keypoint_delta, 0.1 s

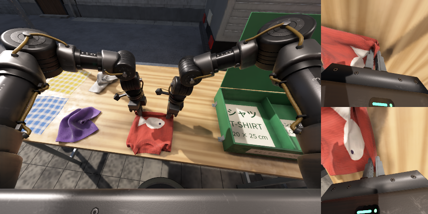R 41 530 356, -21 98 -2, 13 5 99, 8. L -108 531 373, 7 100 -6, 13 5 99, 7. Base. Head 0 52. Camera 1371, 0 79 61, 100 0 0

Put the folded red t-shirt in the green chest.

R500472490502502520502499511 L497472491504498511505502520 B500500500
